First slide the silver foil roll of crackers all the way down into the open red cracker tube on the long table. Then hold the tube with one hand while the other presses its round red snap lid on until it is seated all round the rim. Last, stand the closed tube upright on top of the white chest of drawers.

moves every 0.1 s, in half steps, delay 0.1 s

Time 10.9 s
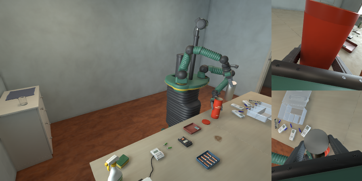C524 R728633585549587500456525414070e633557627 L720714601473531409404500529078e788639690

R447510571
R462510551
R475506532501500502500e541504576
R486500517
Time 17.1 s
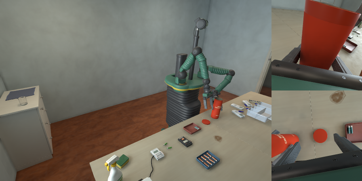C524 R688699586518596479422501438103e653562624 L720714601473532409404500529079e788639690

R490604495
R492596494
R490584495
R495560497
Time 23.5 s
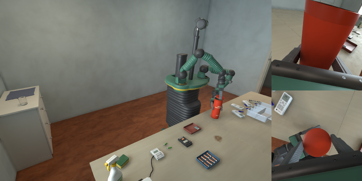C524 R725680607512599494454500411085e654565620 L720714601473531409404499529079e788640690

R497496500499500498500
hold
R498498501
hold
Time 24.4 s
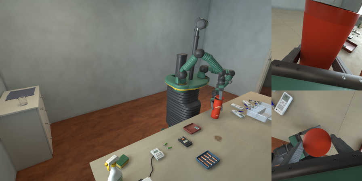C524 R725681607512599493455500411085e655565620 L720714601473531409404499529079e788640690

R494508502
R487502506
R485500507499500498500
R488500505498500494500
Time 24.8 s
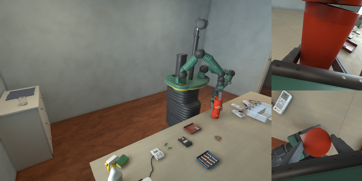C524 R724683608512599493455500411085e655565620 L720714601473531409404499529079e788640690

R493504501494500490500
R494508500491500484500 L500498500500500500500
R497506500491500484500
R498502501495500488500
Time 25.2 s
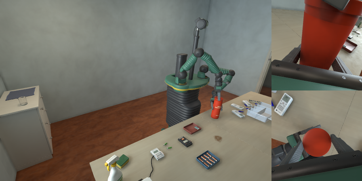C524 R723685608520597489455500411085e654563623 L720714601473531409404500529079e788640690

R500500500498500494511
hold
hold
hold
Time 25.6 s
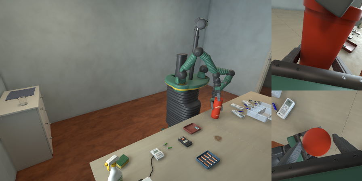C524 R723685608525596487455500411096e654562625 L720714601473531409404499529079e788640691

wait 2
R497488500
R497478500
R498474501
R498478501
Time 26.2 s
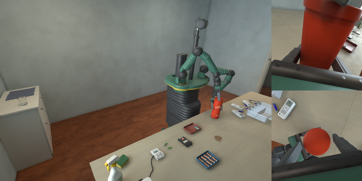C524 R723683608525596487454500411096e652561626 L720714601473531409404499529079e788640691

hold
R497494500
hold
R497498500500500500460
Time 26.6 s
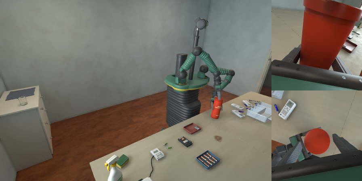C524 R723681608525596487455500411096e651560627 L720714601473531409404499529079e788640691

R496498501500500500460
R496498501500500500460
hold
hold
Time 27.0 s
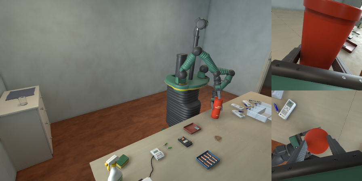C524 R723681608525596487455500411054e651560627 L720714601473531409404499529079e788640691

hold
R502500499
R509506495
R510510494
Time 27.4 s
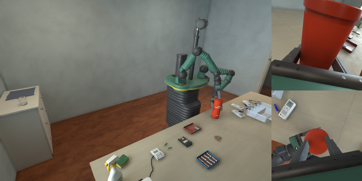C524 R723681608525596487454500411050e651560626 L720714601473531409404499529079e788640691

R506512495
R500510497
R499514498
R499520498
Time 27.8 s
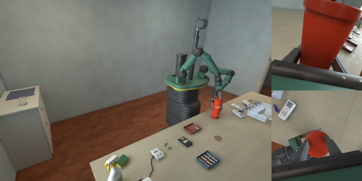C524 R725683607525596487455500411050e653562625 L720714601473531409404499529079e788640691

R500524497
R500526497
hold
hold
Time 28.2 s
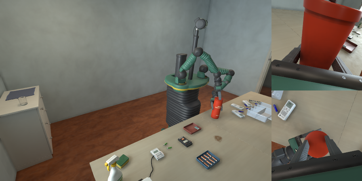C524 R725683607525596487455500411050e654562624 L720714601473531409404500529079e788640691

R499494498
R497462500
R493426495499500498500
R481410490499502498510
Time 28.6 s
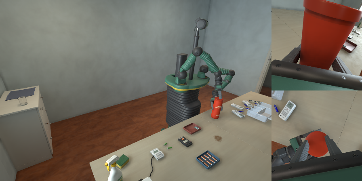C524 R725679607525596487454500411050e652561625 L720714601472531409404499529079e788639691

R454426468497504497500
R432452445499506496520 L496494501
R418474431498508494500 L497480500
R411486426496508495510 L497462500
